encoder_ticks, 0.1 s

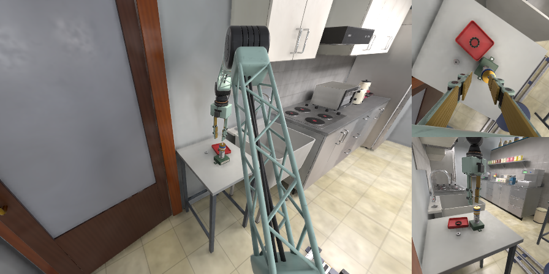R joints 29 46 77 0 56 -143, 830 -453 210, 0 0 -100, -91 -41 0, 48. Torso joints 146. Camera 55 162 780, 73 -47 -51, -54 -84 0
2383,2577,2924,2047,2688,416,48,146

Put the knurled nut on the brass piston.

2358,2614,2848,2047,2729,441,44,146
